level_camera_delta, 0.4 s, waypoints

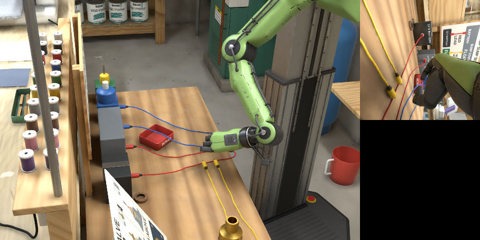R 124 878 1214, -32 65 69, -94 -14 -31, 9, tips 17 30 106, 18 64 108, 7 44 74, -10 40 66. Base. Camera 949, 1 53 85, 100 -2 0

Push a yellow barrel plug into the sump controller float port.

R508517503500500500499t500500500i500500500m500499499r500500500 B500500500
